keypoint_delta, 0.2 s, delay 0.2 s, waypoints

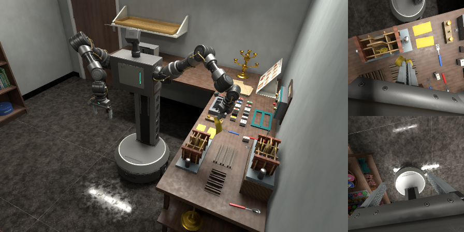R -429 900 1225, 0 100 0, -93 0 37, 110. L 331 794 1109, -17 97 18, 78 2 62, 2. Base. Camera 1063, 3 58 81, 100 -6 0

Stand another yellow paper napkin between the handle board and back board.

R499500500 L467520437411460532419459513 B500500500
